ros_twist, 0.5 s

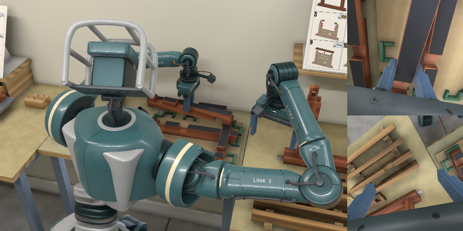R 310 -333 233, 0 0 -100, 0 100 0, 110. L 481 70 90, -1 0 -100, -98 -21 1, 30. Base. Camera -558 -625 948, 65 48 -58, 58 -81 -2

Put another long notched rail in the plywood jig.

right_twist: {linear: {x: 0.000, y: 0.000, z: 0.000}, angular: {x: 0.00, y: 0.00, z: 0.00}}
right_gripper: {position: 0.110}
left_twist: {linear: {x: 0.023, y: -0.044, z: -0.013}, angular: {x: 0.01, y: 0.00, z: 0.26}}
left_gripper: {position: 0.016}
cmd_vel: {linear: {x: 0.000, y: 0.000}, angular: {z: 0.000}}
